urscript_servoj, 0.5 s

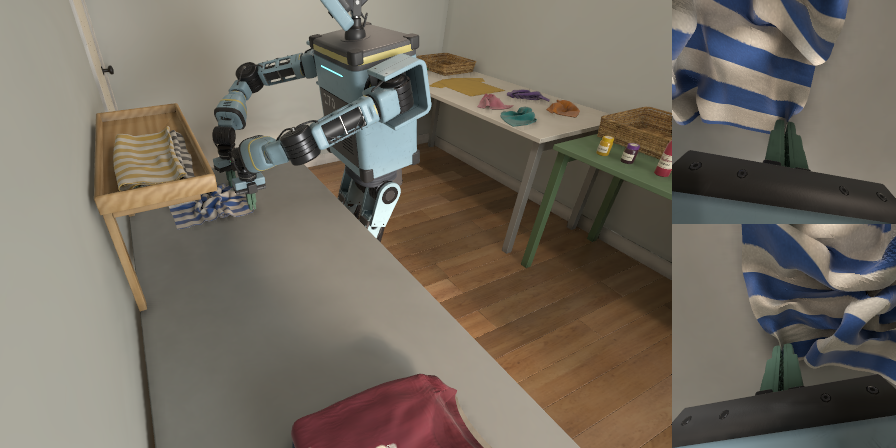R joints 85 38 -111 88 80 -62 -53, 455 -235 820, -1 0 -100, 96 29 -1, 2. L joints 81 4 -106 72 78 -68 -15, 432 -19 820, -1 -1 -100, -100 -4 1, 2. Torso joints 514. Base. Camera 715 1285 1611, -36 -75 -56, -90 44 0
servoj([1.4847, 0.6621, -1.9288, 1.5313, 1.3897, -1.0740, -0.9183]) # right
rq_move(249) # right
servoj([1.4080, 0.0669, -1.8518, 1.2569, 1.3661, -1.1943, -0.2573]) # left
rq_move(250) # left
set_torso([0.514])
set_base([0.000, 0.000, 0.0000])

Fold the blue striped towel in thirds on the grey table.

servoj([1.5886, 0.7815, -1.9334, 1.7981, 1.3662, -1.1543, -0.6808]) # right
rq_move(253) # right
servoj([1.5196, 0.1928, -1.8477, 1.5546, 1.3777, -1.2558, -0.1452]) # left
rq_move(253) # left
set_base([0.000, 0.000, -0.0001])
